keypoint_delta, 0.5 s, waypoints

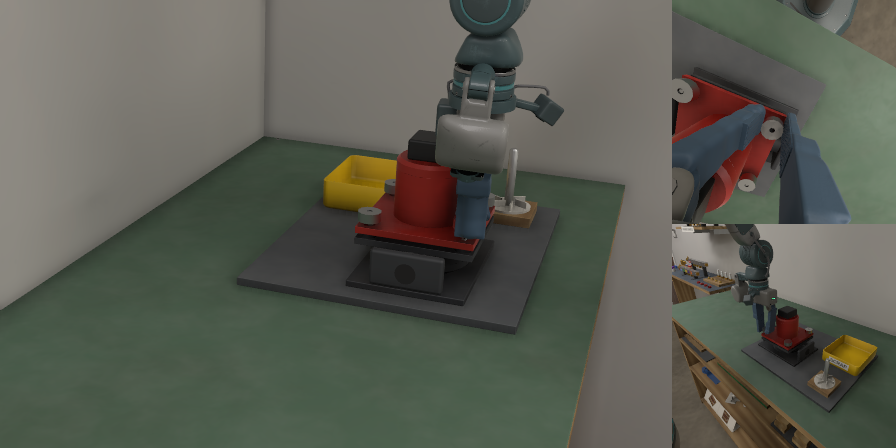R 162 394 1032, 0 100 0, -20 0 -98, 25. Camera 488, 1 36 93, 100 -4 0

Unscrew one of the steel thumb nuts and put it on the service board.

R505464493496499476503499525
